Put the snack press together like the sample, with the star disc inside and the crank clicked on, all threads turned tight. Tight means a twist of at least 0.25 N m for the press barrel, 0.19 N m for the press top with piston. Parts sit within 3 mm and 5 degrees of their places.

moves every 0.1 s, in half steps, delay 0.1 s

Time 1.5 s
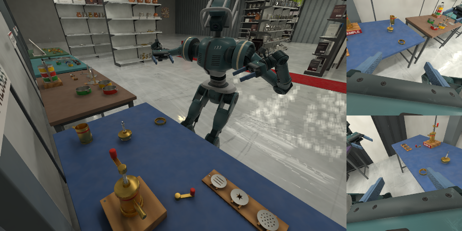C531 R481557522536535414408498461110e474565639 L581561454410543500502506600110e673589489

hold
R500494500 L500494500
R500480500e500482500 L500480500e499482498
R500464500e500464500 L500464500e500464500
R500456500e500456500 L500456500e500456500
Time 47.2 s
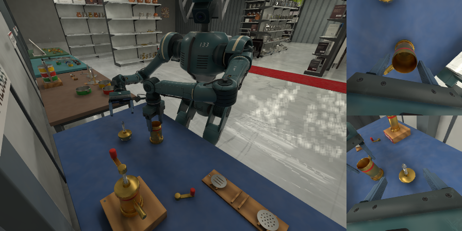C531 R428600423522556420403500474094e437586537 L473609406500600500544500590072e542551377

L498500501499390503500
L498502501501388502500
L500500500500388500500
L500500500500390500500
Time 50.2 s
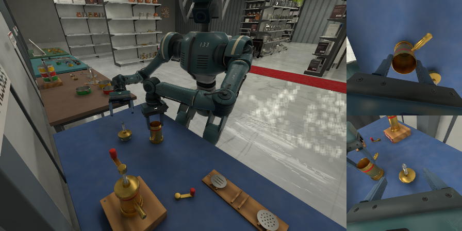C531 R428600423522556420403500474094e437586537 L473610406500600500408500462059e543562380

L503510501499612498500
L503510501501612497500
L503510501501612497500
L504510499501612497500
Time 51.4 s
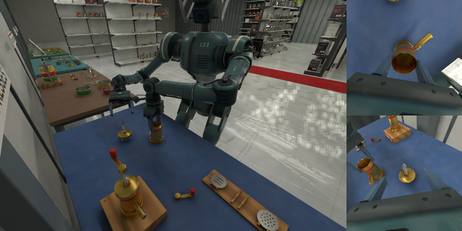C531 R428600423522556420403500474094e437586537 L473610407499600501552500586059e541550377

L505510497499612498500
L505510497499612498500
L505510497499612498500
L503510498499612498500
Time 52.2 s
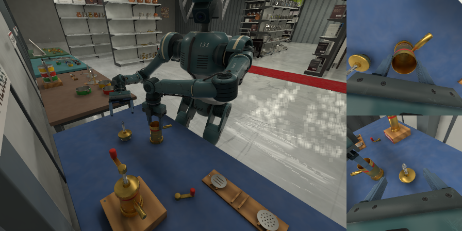C531 R428600423522556420403500474094e437586537 L473610407499600501580501440059e541545376

L502510496499612498500
L502510496499612498500
L503508498499612498500
L503508498499586498500
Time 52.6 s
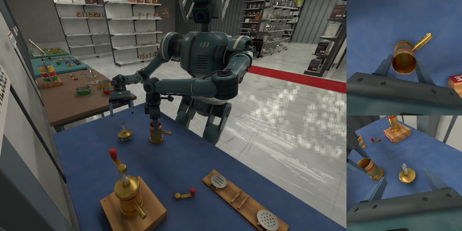C531 R428600423522556420403500474094e437586537 L473610407499600501510501400059e540543376

L503508498499544498500
hold
hold
L503508498499500498513
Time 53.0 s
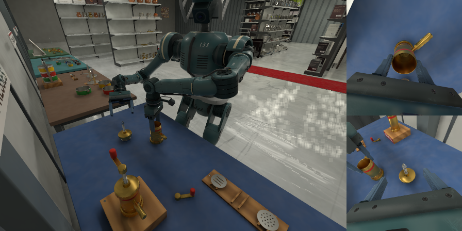C531 R428600423522556420403500474094e437586537 L473610407499600501470500405059e540543376

hold
hold
hold
R501502497 L500500500498498501500
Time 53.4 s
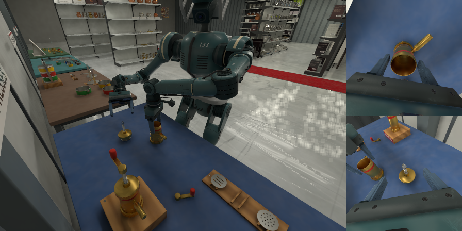C531 R428600423522556420403500474094e437586537 L473611406500600500470500404072e540543376

R502520489 L500498500498484501500
R504542481 L498496501500464500500
R507560474 L497498499500432500500
R508566468 L500500500500404500500
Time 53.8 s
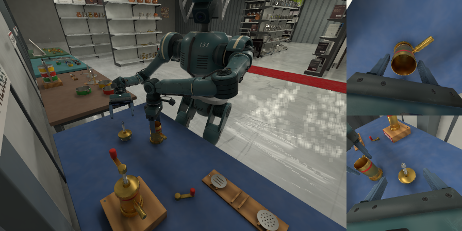C531 R428605421522556420404500474094e438588535 L473610406499600500483500401072e540543376

R509564467 L500500500500392500500
R508556468501500502500 L500500500500390500500
R507544474 L500500500498388501500
R505534479 L500500500498388501500
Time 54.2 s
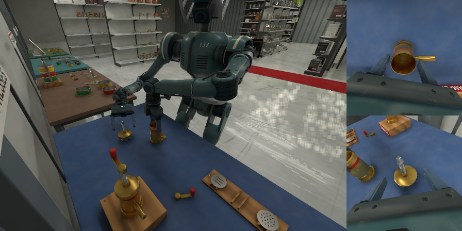C531 R430618413522556420404500473094e442593529 L473610406500600500556500417072e540545376

R505524482 L500500500500390500500
R504518485 L500502500501390502500
R502510492 L500500500499390503500
L500500500498388501500
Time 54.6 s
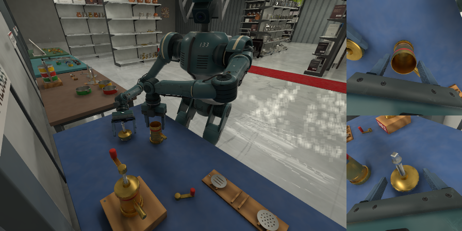C531 R431624409522557420404500474094e444595524 L473610406500600500599500486072e541547376

L500500500500388500500
L498500501500390500500
L500500500498390501500
L501500502498390501500
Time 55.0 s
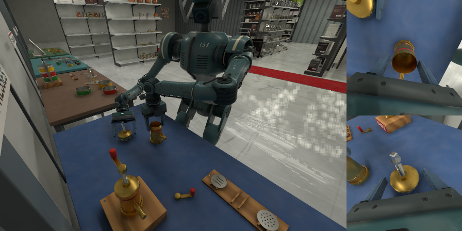C531 R431624409522557420404500474094e444595524 L473610406500600500577500564072e541549376

L500500500498388501500
L499500498498390501500
L500500500501390502500
L499500503501390502500
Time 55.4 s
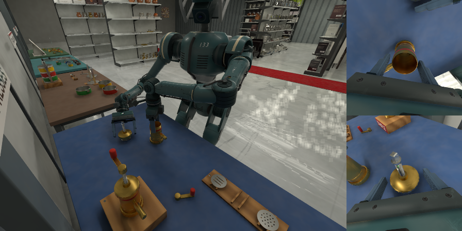C531 R431624409522557420404500474094e444595524 L473610406500600499504501600072e542552377

L500500500498390501500
L500500500498390501500
L500500500500388500500
L500500500500388500500
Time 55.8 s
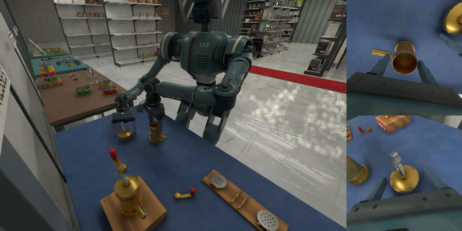C531 R431624409522557420404500474094e444595524 L473610406500600500429500570072e542556378

L498500501500390500500
L498500501498390501500
L500500500498390501500
L500500500499390503500
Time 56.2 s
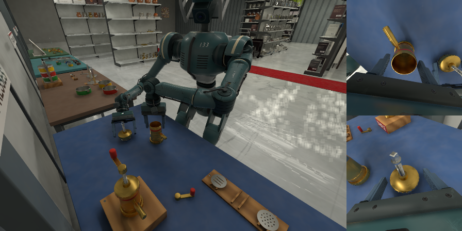C531 R431624409522557420404500474094e444595524 L473610406500600500400500494072e542560379

L500500500501390502500
L500500500500396500500
L500500500500436500500
L498500501500478500500
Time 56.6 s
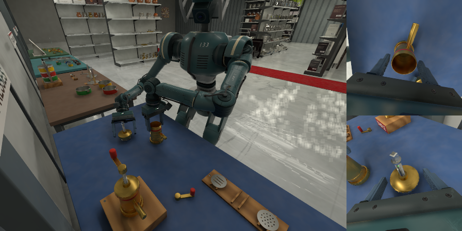C531 R431624409522557420404500474094e444595524 L473610406500600500436500424072e543564381

L500500500500496500500
hold
hold
L500500500500502500479
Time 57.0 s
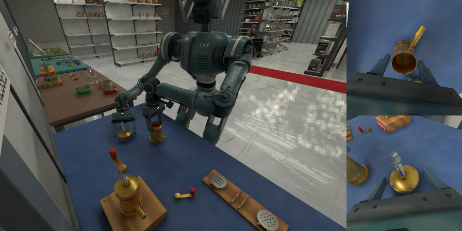C531 R431624409522557420404500474094e444595524 L473610406500600500444500417072e543565381

hold
hold
hold
hold
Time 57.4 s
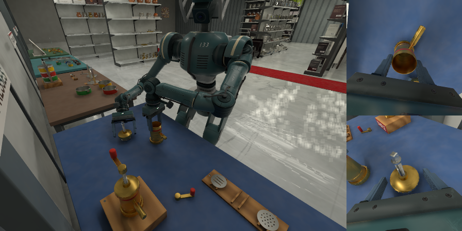C531 R431624409522557420404500474094e444595524 L473610406500600500443500418059e543565381

hold
L500502500500502500500
L500506500500516500500
L500510500500536500500
L500512500500568500500
L500512500499596498500
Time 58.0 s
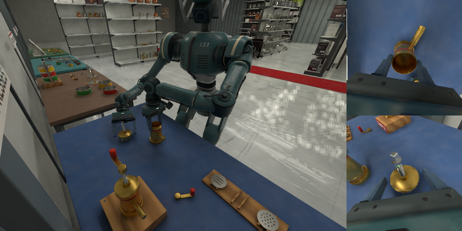C531 R431624409522557420404500474094e444595524 L473610406500600500433500426059e543564381

L502512499499610498500
L502512499501612497500
L502512499501612497500
L502512499501612497500
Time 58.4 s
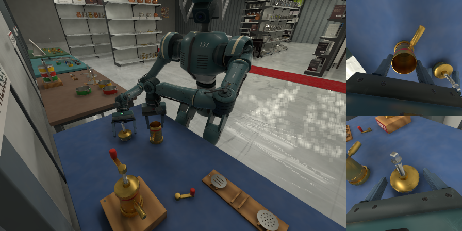C531 R431624409522557420404500474094e444595524 L473610406500600500400500493059e542560379

L502512499501612497500
L502512499501612497500
L502512499501612497500
L502512499499612498500
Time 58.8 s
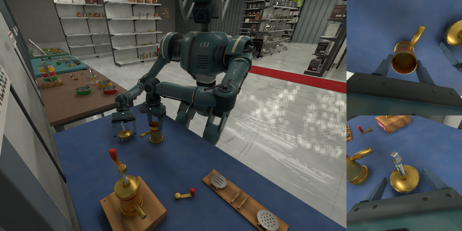C531 R431624409522557420404500474094e444595524 L473610407499600500427499569059e542556378

L502512499499610498500
L502512499499612498500
L502510499498612497500
L502510499498612497500
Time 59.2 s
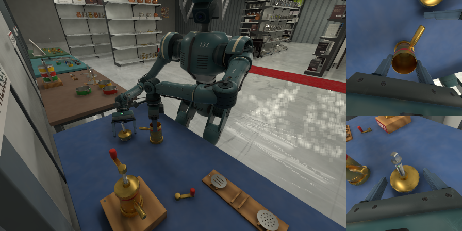C531 R431624409522557420404500474094e444595524 L473610407499600500502500600059e542552377

L502510499499612498500
L502510499499612498500
L502510499499612498500
L502510499499612498500
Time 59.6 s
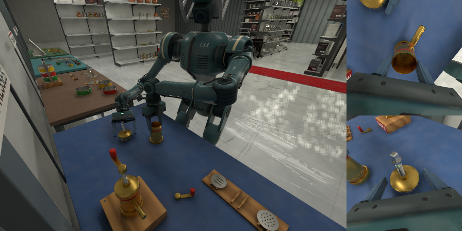C531 R431624409522557420404500474094e444595524 L473610406499600500575500566059e541549376

L502510499499612498500
L502510499499612498500
L502510499499612498500
L502510499499614498500
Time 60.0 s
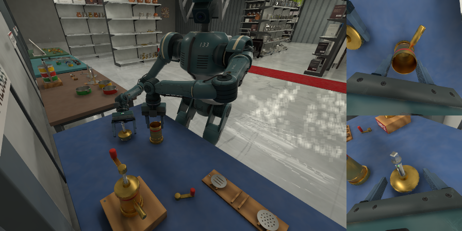C531 R431624409522557420404500474094e444595524 L473610407499600500599501489059e541547376

L503510498499612498500
L503510498499612498500
L503510498498612497500
L503510498498612497500
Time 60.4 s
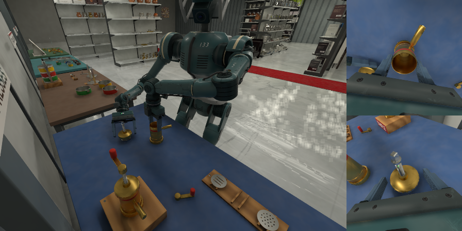C531 R431624409522557420404500474094e444595524 L473610407499600500558501418059e541544376

L503510498498612497500
L503510498498604497500
L503510498498564497500
L503510498498524497500
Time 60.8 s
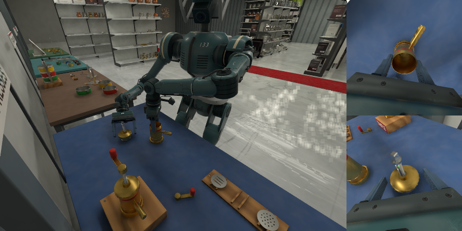C531 R431624409522557420404500474094e444595524 L473610407499600501481500402059e540543376

hold
hold
R500502500500500500467 L503510498499500498534
hold
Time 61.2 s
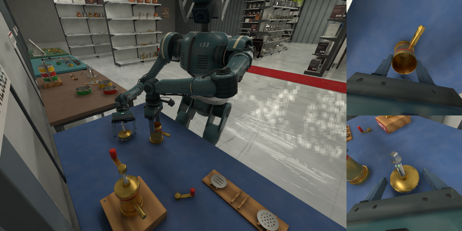C531 R431624409522557420404500474094e444595524 L473610407499600500471500404059e540543376

hold
hold
hold
hold
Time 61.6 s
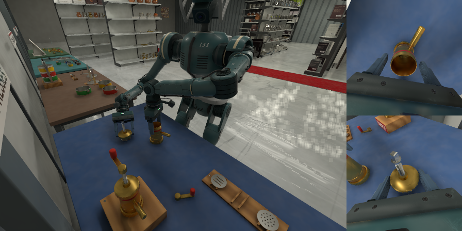C531 R431625409522557420404500474071e444595524 L473612406500600500471500404086e540543376

R499496498 L500494500
R499484498 L502468499
R500464500500498500500 L508444494500496500500
R506442498500490500500 L530434473498484501500
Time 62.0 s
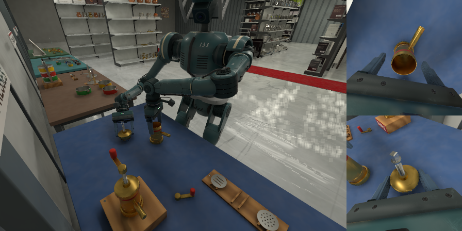C531 R431624409522557421404500474071e444595524 L473609406500600500470500404093e540542376

R511426495500480500500 L557438452500472500500
R516418492500474500500 L572446439500464500500
R518418490500470500500 L573450436500462500500
R516428492499472498500 L573450436500462500500
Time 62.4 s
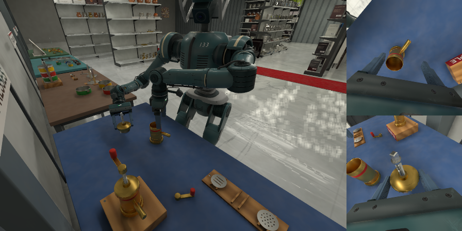C531 R433609408532557424408500461071e438590521 L484595397499600500489500401093e553534370

R513444494499478498500 L572450439502462499500
R508470497500488500500 L564458448501468497500
L550468456499476498500
R500500500 L528482477500486500500
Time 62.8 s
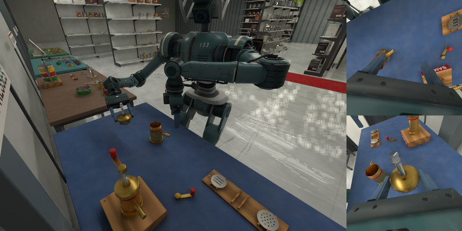C531 R436597407544557430415500447071e433585515 L499585384500600500516500401093e572530366

hold
L500500500
L498500501499500498500
L500500500
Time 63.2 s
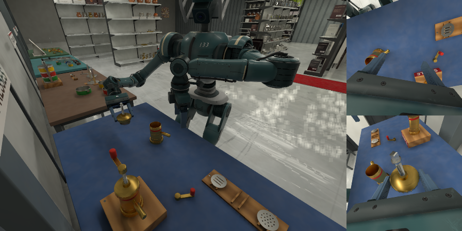C531 R436597407544557430415500447071e433585515 L503583381500600500522500402093e576529366

R504498499e506508498 L500500500500492500500
R529500500 L500500500500456500500
R558500500 L500500500498416501500
R578500501 L500500500498398501500
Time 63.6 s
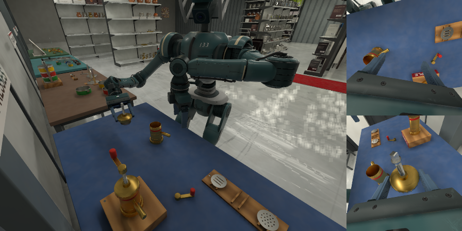C531 R438597407544557430415500447071e434586515 L503583381500600500536500407093e576529366

R589500500499500498500 L500500500498396501500e500494500
R595500498 L500500500500394500500
R595500501499498498500 L500500500498394501500
R583502502 L500502500498394501500e498494501
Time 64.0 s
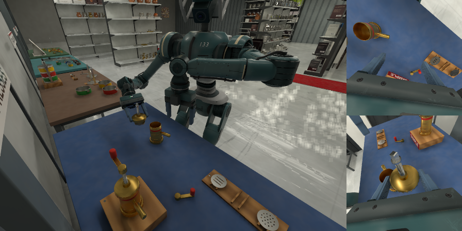C531 R457597406543557430415500447071e438590516 L503582381500600500591500458093e575528366

R565500500 L500500500498394501500
R546500500 L500498500499394503500
R527502501 L500500500499394503500
R513510501 L500502500500394500500
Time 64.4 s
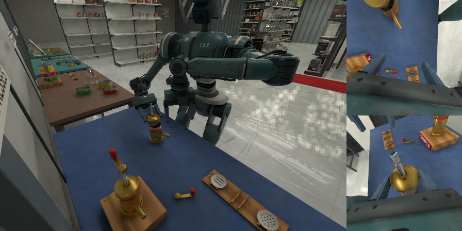C531 R471598406544557430415500447071e442594515 L502582381500600499593500536093e576528366

R504520499 L500500500500396500500e498490501
R500526500 L501500502500394500500
R500528500 L500500500498394501500
R500526500 L500500500498394501500
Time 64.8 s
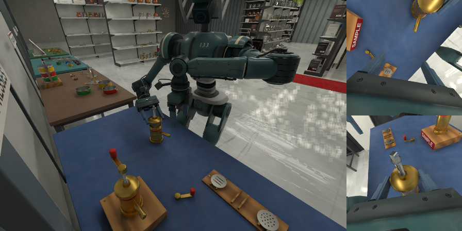C531 R473602406544557430415500447071e444595516 L503583381500600500539500592093e576527366

R498522501 L500500500498402501500
R498512501 L500500500500438500500
R500504500 L500500500500478500500
hold
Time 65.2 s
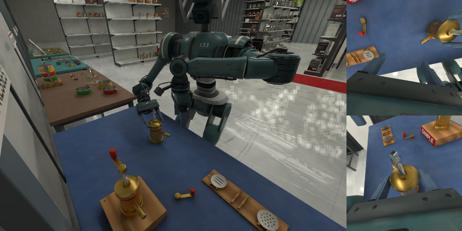C531 R473607406544557430415500447071e445596517 L503583381500600500475500597093e576527366

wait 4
R502498499
hold
hold
hold
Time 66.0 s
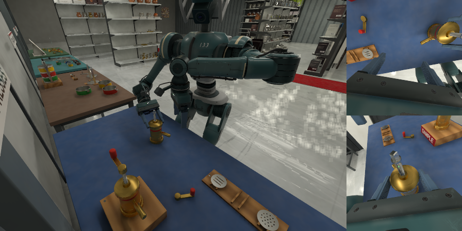C531 R473607406544557430415500447071e445596517 L503583381500600500474500596093e576527366

R500498500498500501514
hold
hold
hold
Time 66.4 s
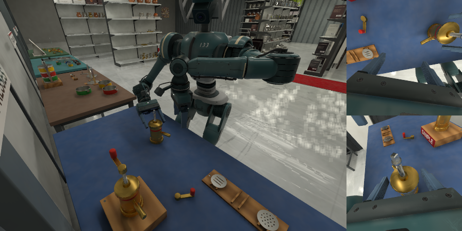C531 R473606406543557430415499447085e445596517 L503583381500600500474500596093e576527366

R494500509 L493494507500496500500
R485494527 L477482520500490500500
R471490546 L460478534500482500500
R462488562499502498500 L445484547500474500500e438482508
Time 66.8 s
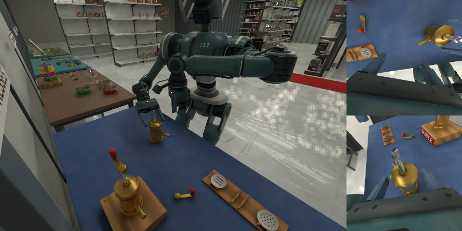C531 R471605410544557430415499447085e444596520 L499580384500600500469500595093e573526366

R465494570498508497500 L438492554498470501500e427482513
R472506577494518494500e517484607 L434496556498470501500
R480528571489522495500 L434500556500472500500
R488550554489520495500 L434504556500470500500
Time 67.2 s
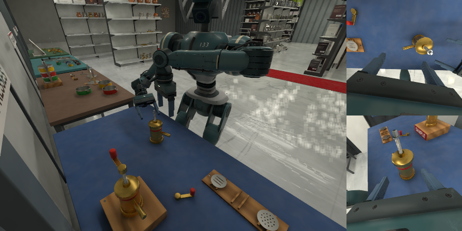C531 R464606426538553424411500455085e443591538 L486579396500600500449500586093e558522369

R495564528492514496500 L443512551500474500500
R502572503496508498500 L455522540500480500500
R506568491 L471520525499466503500
R505558489 L488510511499436503500
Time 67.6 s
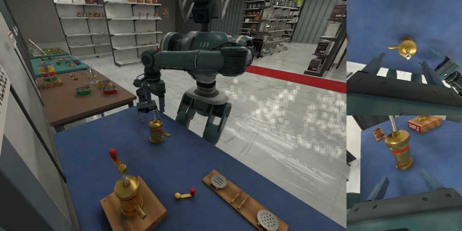C531 R464620430533548418407500463085e451591551 L474582406501600500433501574093e543523375

R504538492 L497502502499416503500
R502518496 L500500500498410501500
L502500499500410500500
L500498500500410500500e501488502
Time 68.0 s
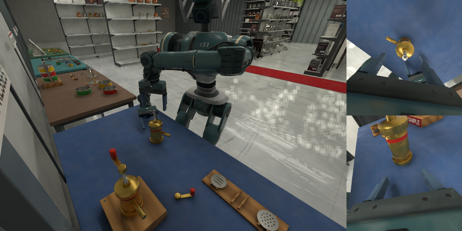C531 R464627429533548418407500463085e453594549 L473583407500600499402500522093e541523376

L500498500498410501500
L500500500498410501500
L502500499500410500500
L501500497501408502500
